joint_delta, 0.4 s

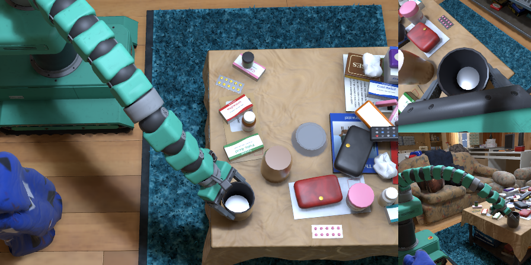R joints 58 27 -4 10 40 8 127, 626 -634 70, 59 -31 -74, -47 -88 0, 90. Torso joints 31. Camera 564 -1080 1633, -3 38 -92, 100 -1 -3

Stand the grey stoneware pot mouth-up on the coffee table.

R506499496502510499492499
